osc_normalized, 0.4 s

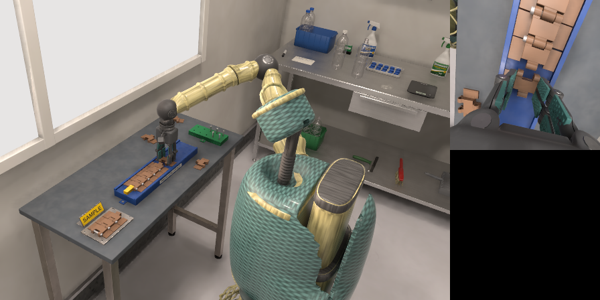R 623 -128 55, 1 1 -100, 100 2 1, 42. Base. Camera -268 1087 1100, 38 -75 -55, -86 -50 9

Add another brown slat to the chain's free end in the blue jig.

[-0.003, 0.048, 0.003, 0.000, 0.000, 0.000, 0.42, 0.000, 0.000, 0.000]
